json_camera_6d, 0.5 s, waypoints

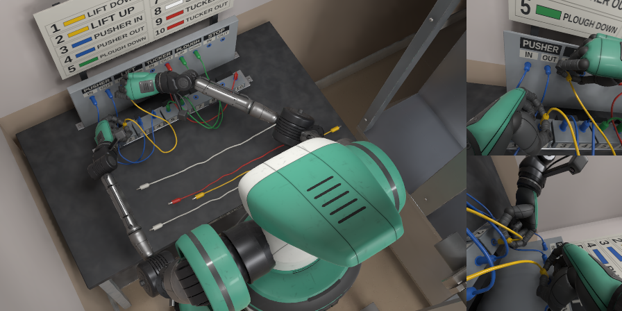R -328 -197 1536, -61 -14 78, -78 29 -55, 2, tips 17 35 106, 18 58 109, 7 45 62, -10 43 56, -23 42 50. L -333 -93 1569, 46 -22 86, 71 68 -20, 2, tips 18 -34 107, 18 -57 109, 7 -45 62, -10 -44 56, -22 -43 50. Base. Camera 1492, 7 -40 -91
{"right": {"position": [-0.328, -0.197, 1.536], "rotation": [0.146, 0.946, 0.288, -0.782, 0.289, -0.553], "gripper": 0.002, "thumb": [0.017, 0.035, 0.106], "index": [0.018, 0.058, 0.109], "middle": [0.007, 0.045, 0.062], "ring": [-0.010, 0.043, 0.056], "little": [-0.023, 0.042, 0.050]}, "left": {"position": [-0.333, -0.093, 1.569], "rotation": [0.535, -0.701, -0.471, 0.707, 0.677, -0.205], "gripper": 0.002, "thumb": [0.018, -0.034, 0.107], "index": [0.018, -0.057, 0.109], "middle": [0.007, -0.045, 0.062], "ring": [-0.010, -0.044, 0.056], "little": [-0.022, -0.043, 0.050]}, "base": [0.000, 0.000, 0.000]}

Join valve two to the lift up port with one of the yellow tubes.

{"right": {"position": [-0.330, -0.205, 1.536], "rotation": [0.140, 0.948, 0.287, -0.786, 0.283, -0.550], "gripper": 0.000, "thumb": [0.018, 0.047, 0.099], "index": [0.021, 0.046, 0.101], "middle": [0.007, 0.045, 0.062], "ring": [-0.010, 0.043, 0.056], "little": [-0.022, 0.042, 0.051]}, "left": {"position": [-0.335, -0.088, 1.577], "rotation": [0.535, -0.702, -0.471, 0.707, 0.677, -0.206], "gripper": 0.000, "thumb": [0.019, -0.049, 0.098], "index": [0.021, -0.043, 0.100], "middle": [0.007, -0.045, 0.062], "ring": [-0.010, -0.044, 0.056], "little": [-0.022, -0.042, 0.051]}, "base": [0.000, 0.000, 0.000]}
